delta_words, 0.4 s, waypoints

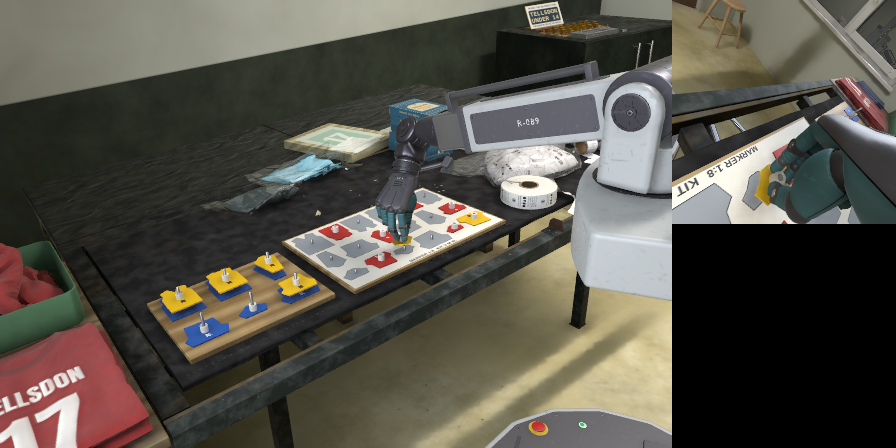R 102 609 1161, 0 100 0, -51 0 -86, 6, tips 15 36 122, 24 57 122, 6 57 122, -8 29 67, -17 31 60. Base. Camera 662, -4 44 90, 100 8 0

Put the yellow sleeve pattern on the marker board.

R right 3 down 17 away 1 cw 3 close 6t501506498i499496499m501497498r499500499l501500501 B500500500
